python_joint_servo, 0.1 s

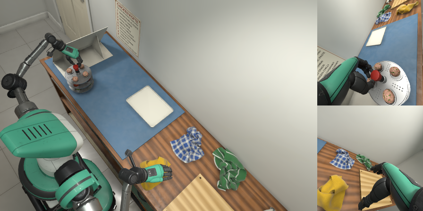R joints 106 99 -49 134 -102 97 -127, 379 -387 304, 21 -11 -97, 88 -41 24, 96, tips 15 -12 123, 21 106 124, 4 106 125, -13 107 122, -28 104 102. L joints 64 90 -29 84 116 -89 -45, 445 494 223, 2 -1 -100, -72 69 -2, 15, tips 13 -34 122, 23 -70 125, 6 -58 123, -10 -43 56, -22 -42 51. Torso joints 206. Base. Camera 116 -484 1354, 42 31 -85, 74 -66 13
right.servo_j([1.852, 1.721, -0.859, 2.340, -1.772, 1.700, -2.213])
right.gripper.move(0.096)
right.move_thumb(0.015, -0.012, 0.123)
right.move_index(0.021, 0.106, 0.124)
right.move_middle(0.004, 0.106, 0.125)
right.move_ring(-0.013, 0.107, 0.122)
right.move_little(-0.028, 0.104, 0.102)
left.servo_j([1.122, 1.579, -0.501, 1.466, 2.022, -1.551, -0.780])
left.gripper.move(0.015)
left.move_thumb(0.013, -0.034, 0.122)
left.move_index(0.023, -0.070, 0.125)
left.move_middle(0.006, -0.058, 0.123)
left.move_ring(-0.010, -0.043, 0.056)
left.move_little(-0.022, -0.042, 0.051)
torso.move(0.206)
base.move(0.000, 0.000, 0.000)

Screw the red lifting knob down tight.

right.servo_j([1.853, 1.726, -0.858, 2.341, -1.769, 1.699, -2.214])
left.servo_j([1.149, 1.504, -0.474, 1.407, 1.995, -1.664, -0.870])
left.gripper.move(0.001)
left.move_thumb(0.016, -0.046, 0.118)
left.move_index(0.022, -0.055, 0.122)
left.move_middle(0.005, -0.054, 0.122)
